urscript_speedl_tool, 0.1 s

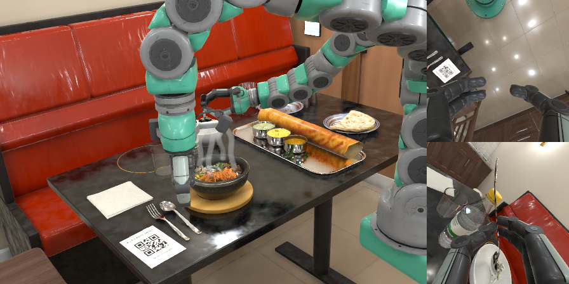R -60 521 1469, -98 15 9, -6 -76 65, 0, tips 0 -8 145, 12 5 144, -12 6 147. L -72 380 652, 0 100 0, 8 0 -100, 36, tips 0 27 129, 12 -26 131, -12 -26 130. Camera 711, -3 41 91, 100 7 0

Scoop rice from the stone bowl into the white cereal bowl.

speedl(in_tool([-0.009, 0.070, 0.022, -0.27, -0.15, 0.60]), a=5) # right
rq_move(255) # right
set_thumb([0.000, 0.000, 0.000]) # right
set_index([0.000, 0.000, 0.000]) # right
set_middle([0.000, 0.000, 0.000]) # right
speedl(in_tool([0.000, 0.000, 0.000, 0.00, 0.00, 0.00]), a=5) # left
rq_move(183) # left
set_thumb([0.000, 0.000, 0.000]) # left
set_index([0.000, 0.000, 0.000]) # left
set_middle([0.000, 0.000, 0.000]) # left
